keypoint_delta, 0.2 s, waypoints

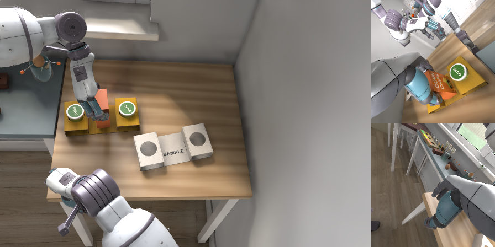R -206 995 324, 1 100 0, -76 0 64, 74, tips 22 11 153, 30 105 154, 6 106 154. L -157 953 618, 34 94 6, -19 0 98, 73, tips 22 -10 154, 30 -103 155, 6 -103 155. Base. Camera 1051, 11 86 51, 99 -12 0

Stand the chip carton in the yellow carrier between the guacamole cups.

R500500500497500503504500497t500500500i500499500m500500500 L500504500503500486497500515t500493500i500503501m500503500
